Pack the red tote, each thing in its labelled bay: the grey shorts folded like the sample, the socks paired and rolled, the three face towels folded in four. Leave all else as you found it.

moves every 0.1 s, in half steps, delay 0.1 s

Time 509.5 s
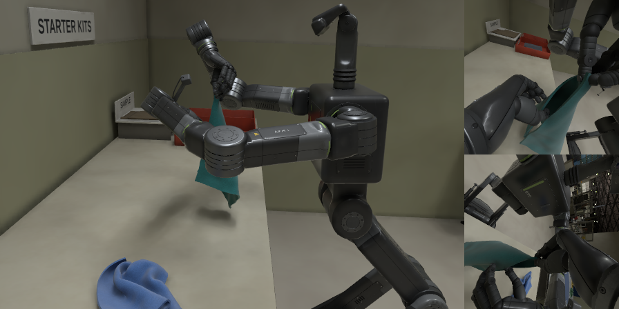C517 R491551565484587454594500466000t516539625i522550626m504546624r488547622l472549609e502559639 L482579569576562520526500403021t515471624i521435626m504435626r488434621l473432609e498568477

hold
hold
hold
hold
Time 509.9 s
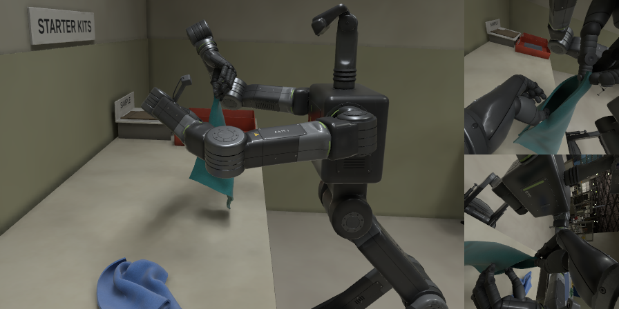C517 R491550565484587454594500466000t516539625i522550626m504546624r488547622l472549609e502559639 L482580569576562520526500403021t515471624i521435626m504435626r488434621l473432609e498568477

hold
hold
hold
hold
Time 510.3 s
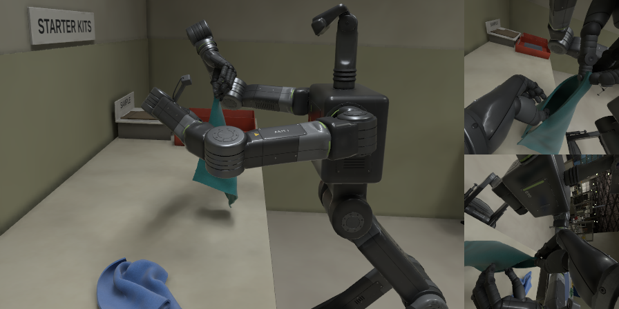C517 R491550565484587454594500466000t516539625i522550626m504546624r488547622l472549609e502559639 L482580569576562520526500403021t515471624i521435626m504435626r488434621l473432609e498568477

hold
hold
hold
hold
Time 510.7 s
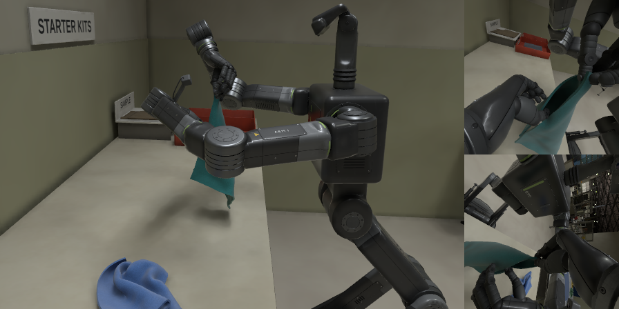C517 R491550565484587454594500466000t516539625i522550626m504546624r488547622l472549609e502559639 L482580569576562520526500403021t515471624i521435626m504435626r488434621l473432609e498568477

hold
hold
hold
hold
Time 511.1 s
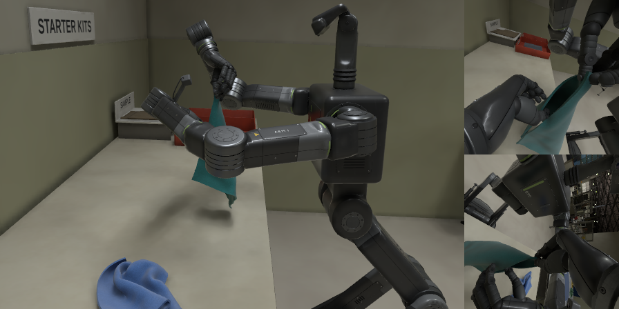C517 R491550565484587454594500466000t516539625i522550626m504546624r488547622l472549609e502559639 L482580569576562520526500403021t515471624i521435626m504435626r488434621l473432609e498568477

hold
hold
hold
hold
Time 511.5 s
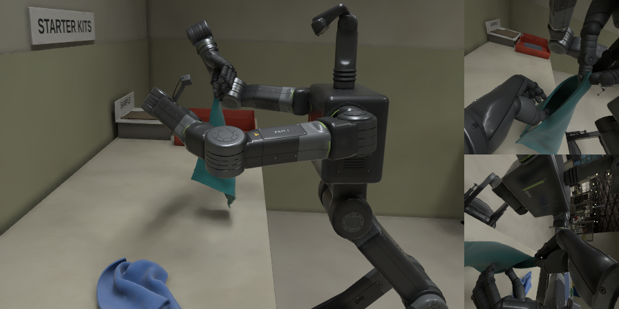C517 R491550565484587454594500466000t516539625i522550626m504546624r488547622l472549609e502559639 L482580569576562520526500403021t515471624i521435626m504435626r488434621l473432609e498568477

hold
hold
hold
hold
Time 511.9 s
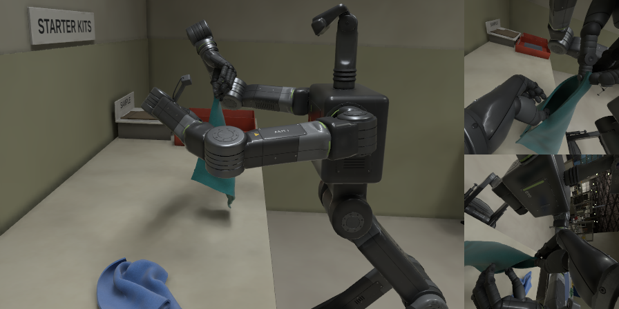C517 R491550565484587454594500466000t516539625i522550626m504546624r488547622l472549609e502559639 L482580569576562520526500403021t515471624i521435626m504435626r488434621l473432609e498568477

hold
hold
hold
hold
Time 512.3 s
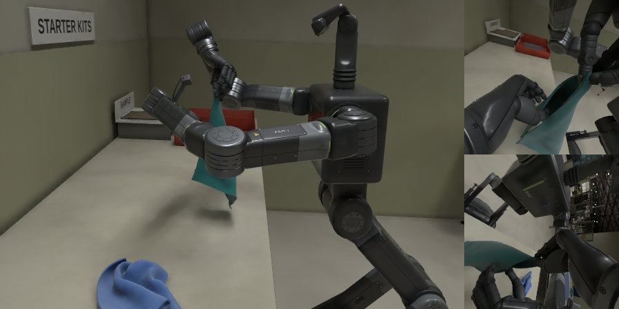C517 R491550565484587454594500466000t516539625i522550626m504546624r488547622l472549609e502559639 L482580569576562520526500403021t515471624i521435626m504435626r488434621l473432609e498568477

hold
hold
hold
hold
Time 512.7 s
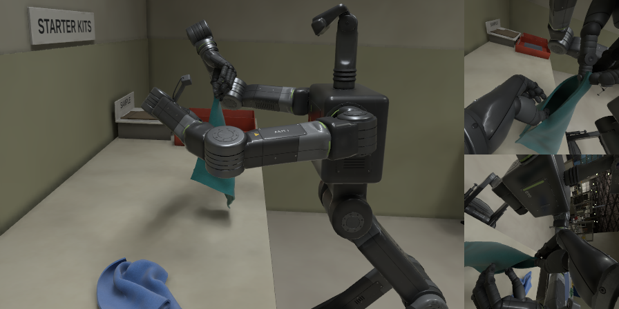C517 R491550565484587454594500466000t516539625i522550626m504546624r488547622l472549609e502559639 L482580569576562520526500403021t515471624i521435626m504435626r488434621l473432609e498568477

hold
hold
hold
hold
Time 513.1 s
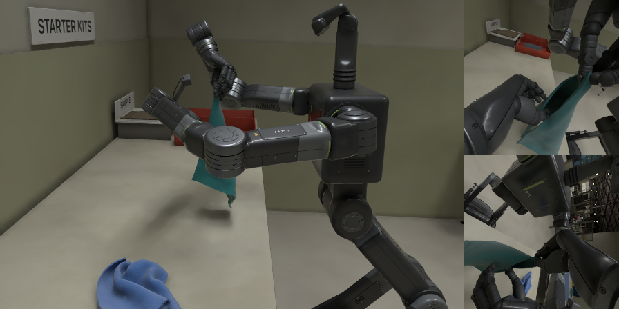C517 R491550565484587454594500466000t516539625i522550626m504546624r488547622l472549609e502559639 L482580569576562520526500403021t515471624i521435626m504435626r488434621l473432609e498568477

hold
hold
hold
hold
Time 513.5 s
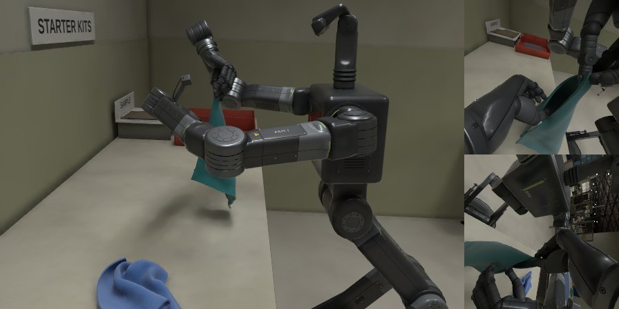C517 R491550565484587454594500466000t516539625i522550626m504546624r488547622l472549609e502559639 L482580569576562520526500403021t515471624i521435626m504435626r488434621l473432609e498568477

hold
hold
hold
hold
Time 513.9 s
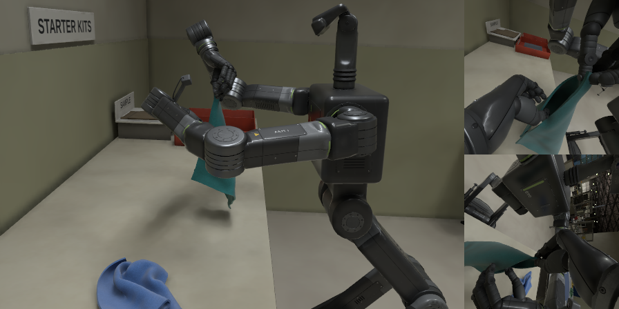C517 R491550565484587454594500466000t516539625i522550626m504546624r488547622l472549609e502559639 L482580569576562520526500403021t515471624i521435626m504435626r488434621l473432609e498568477

L503502499501500498500e500496500
L503508499
L501518498501500496500
L501524498501500496500
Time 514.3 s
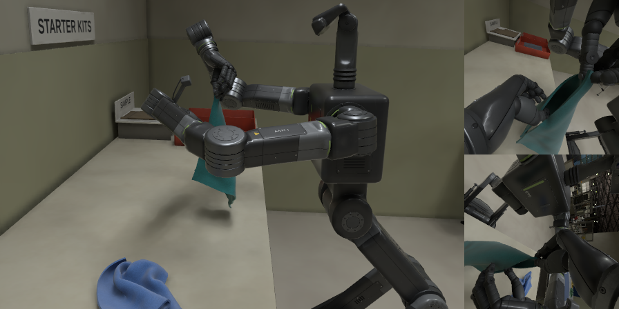C517 R491550565484587454594500466000t516539625i522550626m504546624r488547622l472549609e502559639 L482580569576561520526500403021t515471624i521435626m504435626r488434621l473432609e498567477

L499532496502500494500
L497536495
L496540494502500494500
L495540496502500494500
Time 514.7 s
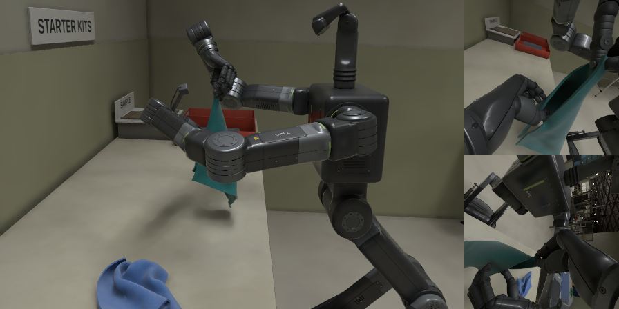C517 R491551565484587454594500466000t516539625i522550626m504546624r488547622l472549609e502559639 L481585569578559521526500403021t515471624i521435626m504435626r488434621l473432609e498572477

L495538496502500494500
L492538498502500494500
L489536496
L487538496500500494500
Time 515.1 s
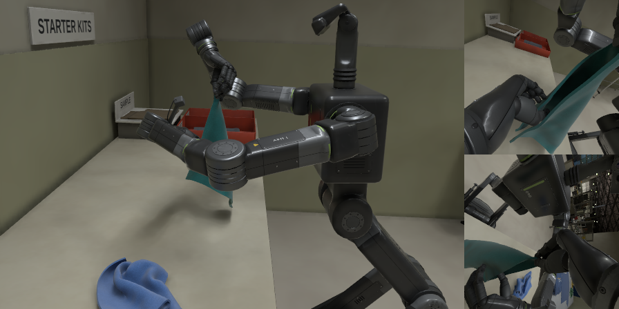C517 R491550565484587454594500466000t516539625i522550626m504546624r488547622l472549609e502559639 L480594568580556522526500403021t515471624i521435626m504435626r488434621l473432609e499577478

L487536496e499512516
L487536496502500494500e498512518
L488532498501500496500
L490528497501500496500
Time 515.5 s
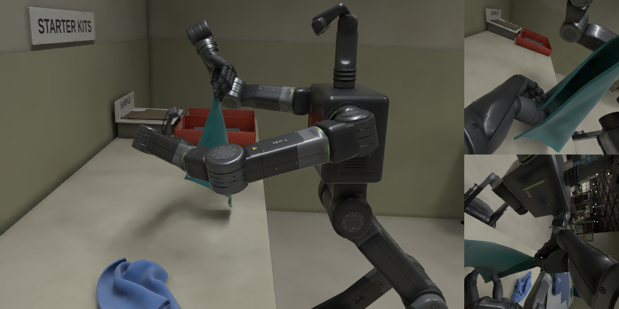C517 R491550565484587454594500466000t516539625i522550626m504546624r488547622l472549609e502559639 L477600568582553522526500403021t515471624i521435626m504435626r488434621l473432609e499580481

L492520498501500498500
L494512498501500498500
L498506499
hold
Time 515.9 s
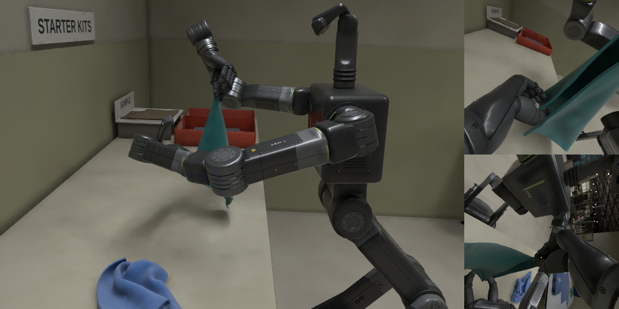C517 R491550565484587454594500466000t516539625i522550626m504546624r488547622l472549609e502559639 L475605567583550522526500403021t515471624i521435626m504435626r488434621l473432609e499582484

hold
hold
hold
hold
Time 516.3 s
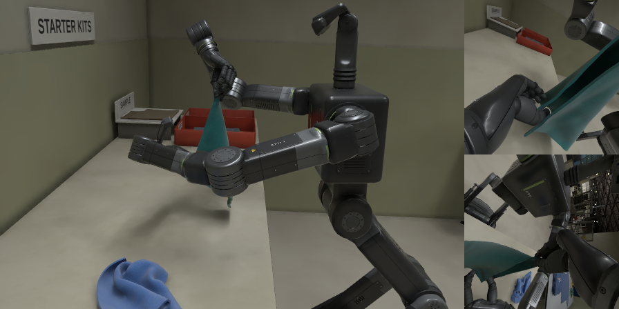C517 R491550565484587454594500466000t516539625i522550626m504546624r488547622l472549609e502559639 L475606567584550522526500403021t515471624i521435626m504435626r488434621l473432609e499582484

hold
hold
hold
hold
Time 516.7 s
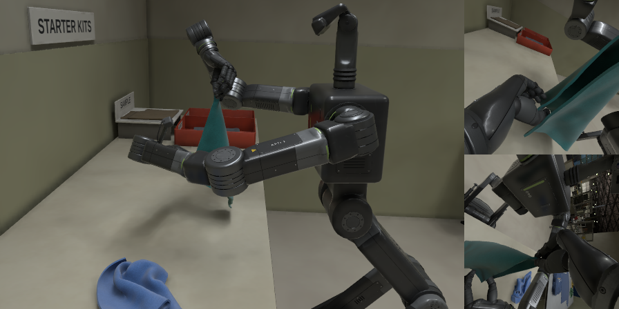C517 R491550565484587454594500466000t516539625i522550626m504546624r488547622l472549609e502559639 L475606567584550522526500403021t515471624i521435626m504435626r488434621l473432609e499582484

hold
hold
L503498497t500496500i500504500m500504500r500502500l500503500
Lt500495500i500506500m500506500r500504500l500505500
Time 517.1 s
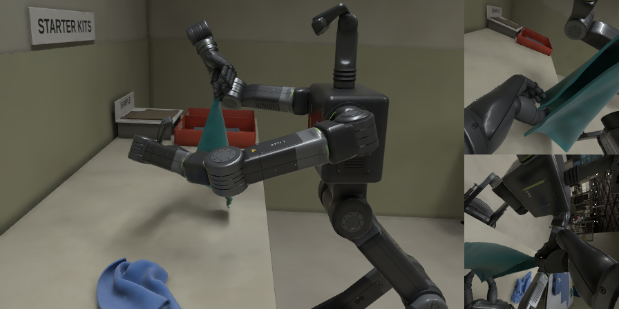C517 R491550565484587454594500466000t516539625i522550626m504546624r488547622l472549609e502559639 L475606567584550522526500403021t515471624i521435626m504435626r488434621l473432609e499582484

L504498495t500495500i500506500m500506500r500504500l500505500
L506496496t500495500i500506500m500506500r500504500l500505500
L506498494t500496500i500506500m500506500r500504500l500505500
L506498494t500496500i500507500m500506500r500504500l500505500
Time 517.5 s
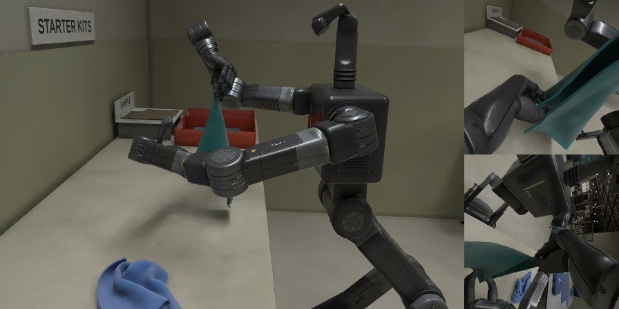C517 R491550565484587454594500466000t516539625i522550626m504546624r488547622l472549609e502559639 L475606567584550522526500403009t515466624i521442626m504442626r488439621l473438609e499582483

L506498494t500496500i500507499m500506499r500504500l500505500
Lt500495500i500507498m500506499r500504500l500505500
L503498497t500494499i500506498m500506499r500504500l500505500
Lt501493498m501503499r500507500l500507500
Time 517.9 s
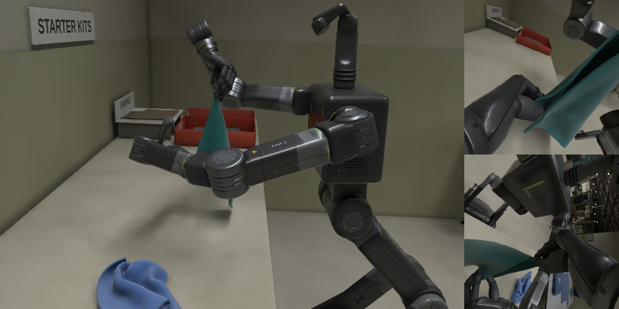C517 R491550565484587454594500466000t516539625i522550626m504546624r488547622l472549609e502559639 L476606566584550522526500403001t515464625i521448626m503448626r488444621l473445609e500582482

Lt502484495i499509497m501505497r500508500l500505500
Lt502476491i498514495m501507496
Lt503474490i498515494m501508496
hold
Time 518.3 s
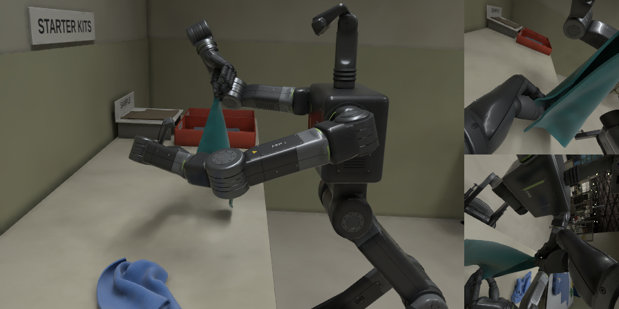C517 R491550565484587454594500466000t516539625i522550626m504546624r488547622l472549609e502559639 L476606566584550522526500403000t515463625i522449626m504449626r488452622l473451609e500582482

Lm501509496
hold
hold
Lt501474489
